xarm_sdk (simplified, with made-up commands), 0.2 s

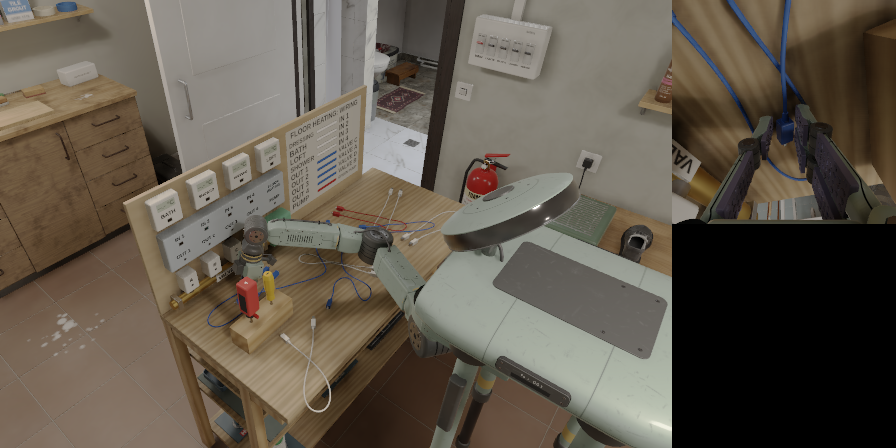R 819 113 826, 9 25 -97, -94 35 0, 23. Base. Camera -45 738 1919, 49 -62 -62, -78 -63 1
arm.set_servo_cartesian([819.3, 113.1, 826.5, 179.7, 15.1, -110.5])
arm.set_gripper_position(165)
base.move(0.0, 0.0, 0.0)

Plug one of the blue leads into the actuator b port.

arm.set_servo_cartesian([819.5, 113.1, 824.8, 179.8, 15.1, -110.4])
arm.set_gripper_position(3)
